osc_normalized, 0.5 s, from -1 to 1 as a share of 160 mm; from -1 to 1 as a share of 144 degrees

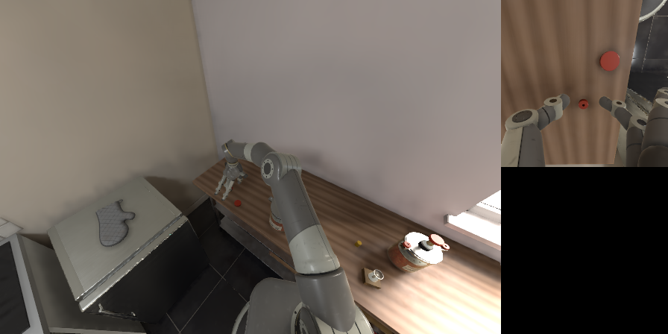R 666 385 77, -1 -1 -100, -86 51 1, 53, tips 0 -39 175, 30 123 159, 0 37 178, -30 124 157. Base. Camera 21 172 882, 71 13 -69, 18 -98 0

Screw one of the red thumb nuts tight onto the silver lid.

[0.107, 0.198, -0.178, -0.001, 0.000, 0.052, 0.30, 0.000, 0.000, 0.000, 0.000, 0.000, 0.000, 0.000, 0.000, 0.000, 0.000, 0.000, 0.000, 0.000, 0.000, 0.000]
